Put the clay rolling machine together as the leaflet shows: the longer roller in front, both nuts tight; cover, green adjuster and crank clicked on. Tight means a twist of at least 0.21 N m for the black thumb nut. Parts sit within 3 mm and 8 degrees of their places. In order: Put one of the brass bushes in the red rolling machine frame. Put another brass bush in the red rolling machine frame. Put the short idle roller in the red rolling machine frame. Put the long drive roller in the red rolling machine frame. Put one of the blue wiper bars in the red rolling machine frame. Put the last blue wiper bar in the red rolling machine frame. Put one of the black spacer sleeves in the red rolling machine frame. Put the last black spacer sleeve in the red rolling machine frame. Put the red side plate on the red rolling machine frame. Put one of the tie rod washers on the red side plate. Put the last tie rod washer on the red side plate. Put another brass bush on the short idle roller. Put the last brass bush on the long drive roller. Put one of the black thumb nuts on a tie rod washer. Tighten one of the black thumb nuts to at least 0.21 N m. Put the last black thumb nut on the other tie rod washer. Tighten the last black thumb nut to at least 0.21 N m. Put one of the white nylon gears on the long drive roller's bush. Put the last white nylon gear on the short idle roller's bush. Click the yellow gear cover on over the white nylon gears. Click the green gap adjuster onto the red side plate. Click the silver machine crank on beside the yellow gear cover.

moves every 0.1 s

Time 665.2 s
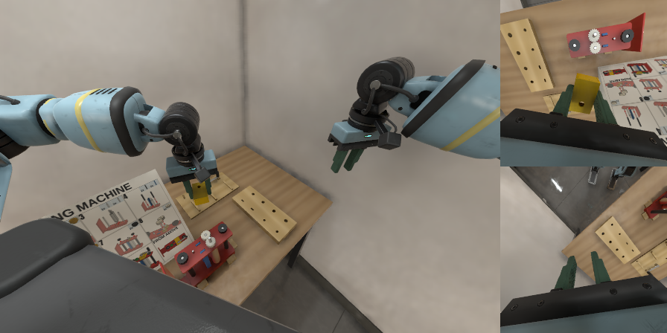C541 R560578334500600500402500479028e604537271 L464595329499600500405499467037e390533311

B504493522
B505490530
B506488537
B507487543
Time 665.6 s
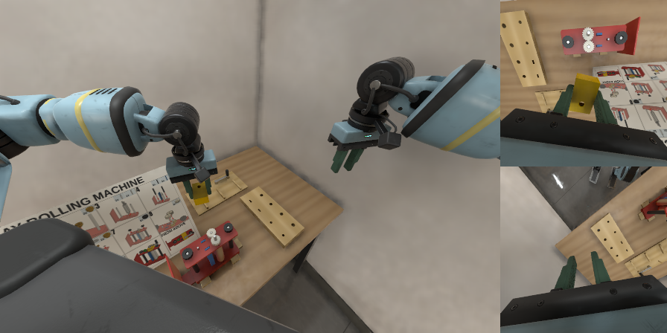C541 R560578334500600500402500479028e604537270 L464595329499600500405499467037e390533312

B508485549
B508483555
B510481561
B511480565
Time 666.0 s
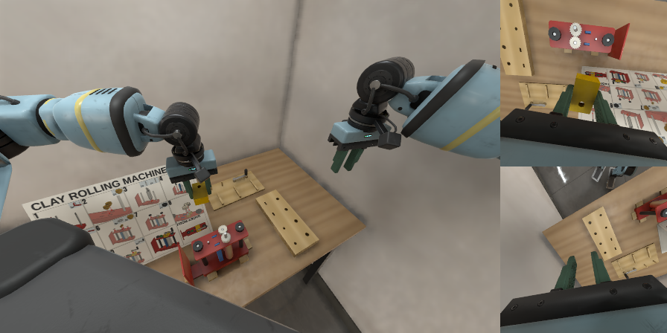C541 R560578334500600500402500479028e604537269 L464595329499600500405499467037e391533313

B512478570
B512477573
B513476577
B513476579
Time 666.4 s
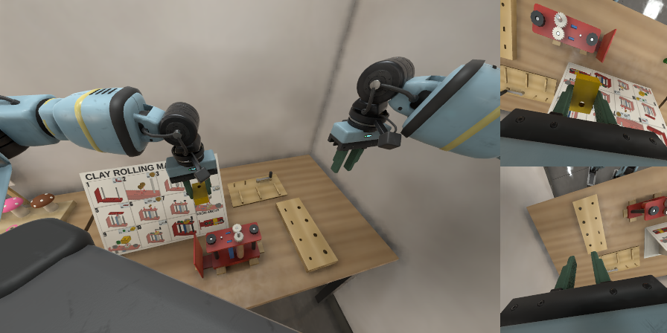C541 R560578334500600500402500479028e604537268 L464595329499600500405499467037e391533314

B513476581
B514476580
B514475582
B514475582
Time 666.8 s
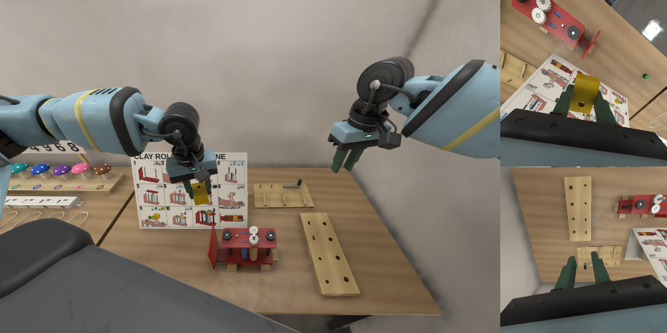C541 R560578334500600500402500479028e604537268 L464595329499600500405499467037e391533313

B513475580
B513476578
B513477576
B512478572
